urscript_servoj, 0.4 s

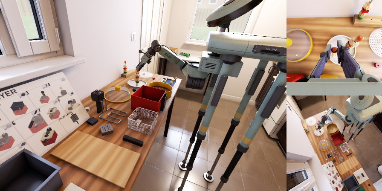R joints 80 84 -59 125 78 -93 -139, 695 -148 174, 57 -1 -82, -3 -100 0, 17. Torso joints 618. Base. Camera 248 925 546, 29 -83 -48, -93 -37 7
servoj([1.3991, 1.4591, -1.0308, 2.1868, 1.3653, -1.6294, -2.4218])
rq_move(219)
set_torso([0.618])
set_base([0.000, 0.000, 0.0000])

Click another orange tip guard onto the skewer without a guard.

servoj([1.3905, 1.4692, -1.0208, 2.1710, 1.3851, -1.6427, -2.4236])
rq_move(255)
